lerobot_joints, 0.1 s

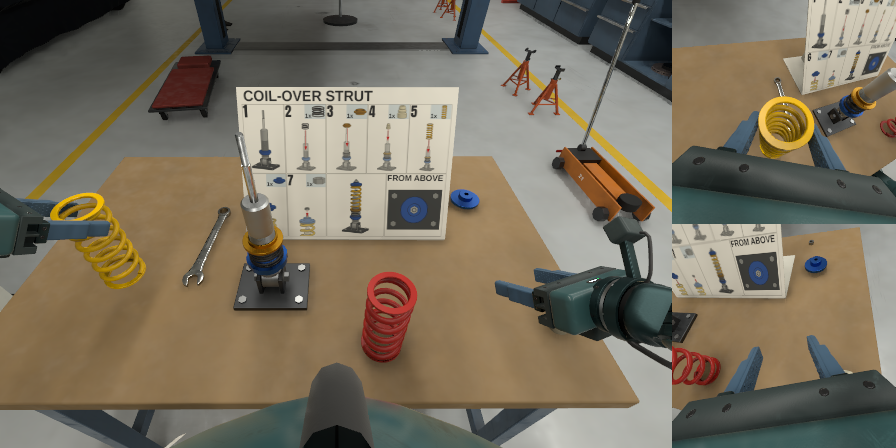R joints -37 80 11 139 -148 39 47, 397 -280 112, 70 26 -66, 33 -94 -2, 63. L joints 56 100 -66 122 -81 31 -13, 441 356 200, 65 -39 -65, -51 -86 0, 64. Torso joints 310. Base. Head 0 45. Camera 111 1 520, 71 0 -71, 0 -100 0
{"right_j1.pos": -37.0, "right_j2.pos": 80.3, "right_j3.pos": 11.3, "right_j4.pos": 138.6, "right_j5.pos": -147.8, "right_j6.pos": 38.6, "right_j7.pos": 46.7, "right_grip.pos": 57, "left_j1.pos": 56.3, "left_j2.pos": 99.6, "left_j3.pos": -65.8, "left_j4.pos": 122.3, "left_j5.pos": -80.7, "left_j6.pos": 30.5, "left_j7.pos": -12.7, "left_grip.pos": 58, "t1.pos": 310.0, "forward.pos": 0.0, "left.pos": 0.0, "turn_left.pos": 0.0, "pan.pos": 0.1, "tilt.pos": 45.0}

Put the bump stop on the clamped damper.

{"right_j1.pos": -47.0, "right_j2.pos": 66.3, "right_j3.pos": 23.0, "right_j4.pos": 137.6, "right_j5.pos": -145.1, "right_j6.pos": 41.6, "right_j7.pos": 34.9, "right_grip.pos": 57, "left_j1.pos": 56.3, "left_j2.pos": 99.7, "left_j3.pos": -65.8, "left_j4.pos": 122.4, "left_j5.pos": -80.5, "left_j6.pos": 30.4, "left_j7.pos": -12.8, "left_grip.pos": 49, "t1.pos": 310.3, "forward.pos": -0.2, "left.pos": -0.1, "turn_left.pos": 0.0, "pan.pos": 0.1, "tilt.pos": 45.0}
